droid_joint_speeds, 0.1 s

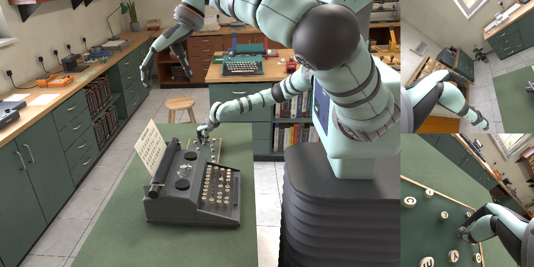R joints 21 52 -29 92 43 -77 87, 498 -404 23, 0 0 -100, 85 -52 0, 3, tips 13 28 105, 13 51 106, 6 37 62. L joints 138 72 -99 97 134 -115 115, 469 239 545, 0 0 -100, -87 -50 0, 81, tips 13 10 103, 18 -89 104, 3 -90 105. Torso joints 321. Base. Camera 306 888 746, 14 -88 -46, -99 -12 -7

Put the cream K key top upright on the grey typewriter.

[0.00, 0.00, 0.00, 0.00, 0.00, 0.00, 0.00, 1.00, 0.004, 0.012, -0.001, 0.004, -0.017, -0.002, 0.000, 0.001, -0.016, 0.00, 0.00, 0.00, 0.00, 0.00, 0.00, 0.00, 0.00, 0.000, 0.000, 0.000, 0.000, 0.000, 0.000, 0.000, 0.000, 0.000, 0.000, 0.000, 0.000, 0.00]
